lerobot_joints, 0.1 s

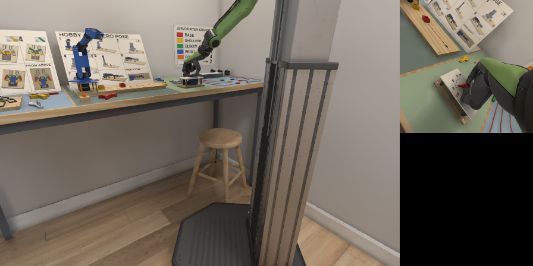R joints -37 45 80 -12 62, 251 -498 846, 5 -2 -100, 91 -40 6, 2, tips 18 34 105, 18 58 108, 6 45 63, -10 43 56. Torso joints 908. Base. Camera 91 654 990, 9 -93 -37, -100 -10 0
{"j1.pos": -36.8, "j2.pos": 45.3, "j3.pos": 80.5, "j4.pos": -11.8, "j5.pos": 61.9, "grip.pos": 2, "thumb_x.pos": 17.7, "thumb_y.pos": 34.4, "thumb_z.pos": 105.4, "index_x.pos": 18.2, "index_y.pos": 58.2, "index_z.pos": 108.3, "middle_x.pos": 6.5, "middle_y.pos": 45.0, "middle_z.pos": 62.9, "ring_x.pos": -9.9, "ring_y.pos": 42.7, "ring_z.pos": 55.7, "t1.pos": 908.4, "forward.pos": 0.0, "left.pos": 0.0, "turn_left.pos": 0.0}

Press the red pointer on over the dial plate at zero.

{"j1.pos": -37.2, "j2.pos": 45.6, "j3.pos": 81.0, "j4.pos": -12.1, "j5.pos": 62.3, "grip.pos": 0, "thumb_x.pos": 18.6, "thumb_y.pos": 39.9, "thumb_z.pos": 103.3, "index_x.pos": 20.3, "index_y.pos": 50.0, "index_z.pos": 104.0, "middle_x.pos": 6.5, "middle_y.pos": 45.0, "middle_z.pos": 62.8, "ring_x.pos": -9.8, "ring_y.pos": 42.3, "ring_z.pos": 56.0, "t1.pos": 908.5, "forward.pos": 0.0, "left.pos": 0.0, "turn_left.pos": 0.0}
